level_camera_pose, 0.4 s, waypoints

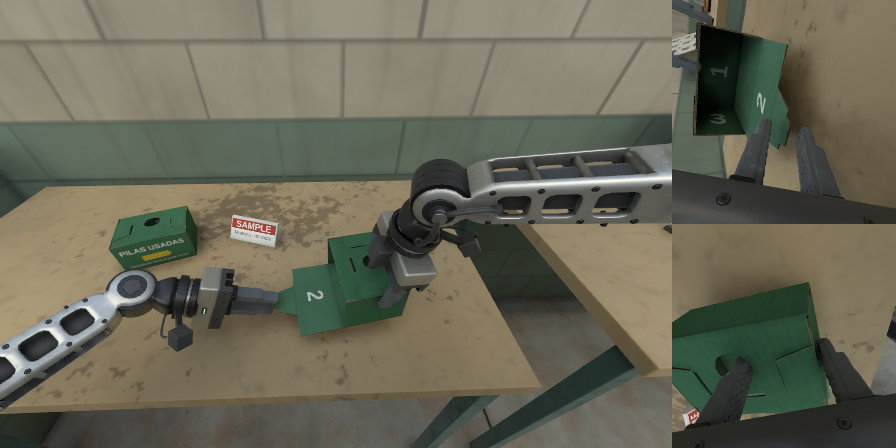R 76 372 280, -20 97 14, 18 17 -97, 61. L -127 436 280, 88 43 19, -42 90 -9, 25. Base. Camera 488, 0 65 76, 100 0 0
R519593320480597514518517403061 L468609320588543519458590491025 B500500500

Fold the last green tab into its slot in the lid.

R519593320480597514518517403051 L469609320588543520458591491025
